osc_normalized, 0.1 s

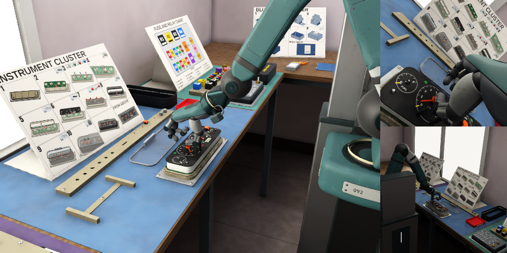R 78 -470 59, 0 -14 -99, 1 -99 14, 11, tips 18 29 107, 17 65 108, 6 43 74. Base. Camera 832 -96 514, -82 -38 -43, -42 91 -1

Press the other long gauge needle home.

[0.001, -0.001, -0.002, 0.000, 0.000, 0.000, 0.78, 0.000, 0.000, 0.000, 0.000, 0.000, 0.000, 0.000, 0.000, 0.000, 0.000, 0.000, 0.000]
